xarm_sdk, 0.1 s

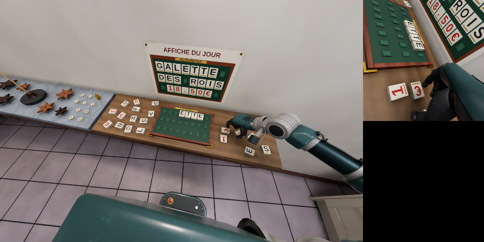R 467 -177 940, 3 3 -100, 70 71 4, 32, tips 15 14 125, 15 79 126, 7 44 74, -10 40 66, -21 39 59. Base. Camera 123 10 1466, 55 12 -82, 21 -98 0
arm.set_servo_cartesian([467.0, -177.5, 939.5, 177.6, 0.1, 135.5])
arm.set_gripper_position(284)
arm.move_thumb(15.1, 14.3, 124.6)
arm.move_index(14.9, 79.2, 125.6)
arm.move_middle(6.6, 43.5, 74.3)
arm.move_ring(-9.5, 40.0, 65.8)
arm.move_little(-21.1, 38.9, 59.4)
base.move(0.0, 0.0, 0.0)

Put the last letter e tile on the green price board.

arm.set_servo_cartesian([431.9, -229.4, 935.0, 179.0, -0.5, 149.6])
arm.set_gripper_position(285)
arm.move_thumb(15.3, 13.7, 124.4)
arm.move_index(14.9, 79.8, 125.6)
arm.move_middle(6.6, 43.5, 74.4)
arm.move_ring(-9.5, 40.0, 65.2)
arm.move_little(-21.3, 39.5, 58.9)
base.move(0.2, 0.1, 0.0)
